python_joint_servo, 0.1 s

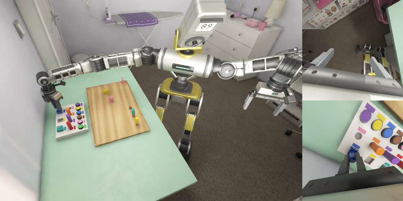R joints 70 66 -62 29 -103 88 -34, 393 -683 74, 0 0 -100, 9 100 0, 20. L joints 20 110 6 120 120 -102 31, 282 372 297, 0 0 -100, 0 -100 0, 110. Torso joints 338. Base. Camera 901 56 781, -71 -21 -67, -30 95 3
right.servo_j([1.229, 1.158, -1.075, 0.510, -1.790, 1.541, -0.591])
right.gripper.move(0.020)
left.servo_j([0.348, 1.923, 0.098, 2.100, 2.100, -1.776, 0.539])
left.gripper.move(0.110)
torso.move(0.338)
base.move(0.000, 0.000, 0.000)

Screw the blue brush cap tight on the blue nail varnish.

right.servo_j([1.226, 1.158, -1.075, 0.510, -1.788, 1.539, -0.591])
right.gripper.move(0.035)
left.servo_j([0.346, 1.924, 0.099, 2.100, 2.101, -1.775, 0.539])
